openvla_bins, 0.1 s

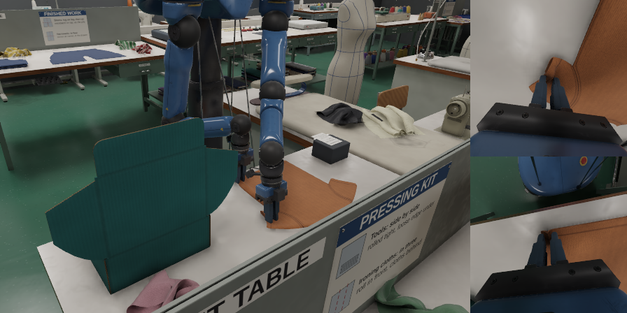R 16 85 1377, -2 89 46, 80 -26 55, 13. L 118 197 1164, 4 93 37, 80 -25 55, 13. Base. Camera 724, 3 -89 -46

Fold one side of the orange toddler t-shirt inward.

129 127 129 128 128 128 28 128 127 129 128 128 128 28 128 128 128
